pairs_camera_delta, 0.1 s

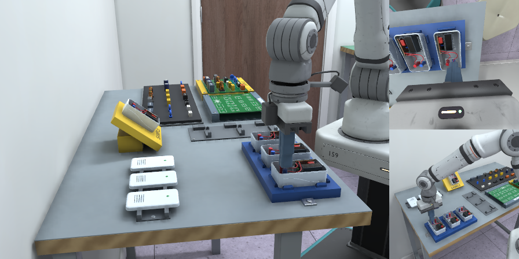R 172 58 732, 4 94 34, 10 34 -94, 0. Camera 1200, -3 -94 -34

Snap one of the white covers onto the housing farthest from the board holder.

position x=-9 y=-3 z=-2 grip=+40
